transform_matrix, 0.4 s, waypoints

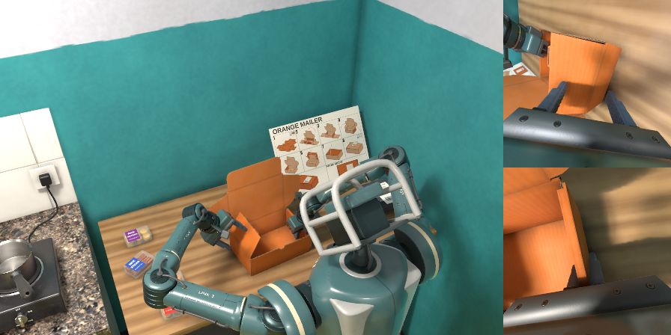R 478 -141 20, 31 -2 -95, -4 -100 1, 9. L 496 108 120, -1 -63 -77, 3 77 -63, 73. Base. Camera -564 627 1252, 71 -40 -58, -51 -86 -3
right matrix: 0.950 -0.039 0.311 0.478 -0.035 -0.999 -0.019 -0.141 0.312 0.007 -0.950 0.020; gripper: 0.009
left matrix: -0.999 0.034 -0.014 0.496 0.035 0.774 -0.632 0.108 -0.011 -0.632 -0.775 0.120; gripper: 0.073
base: 0.000 0.000 0.000

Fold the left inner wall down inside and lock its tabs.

right matrix: 0.950 -0.035 0.309 0.478 -0.034 -0.999 -0.009 -0.141 0.309 -0.002 -0.951 0.007; gripper: 0.007
left matrix: -0.999 0.033 -0.018 0.497 0.037 0.772 -0.635 0.099 -0.007 -0.635 -0.772 0.113
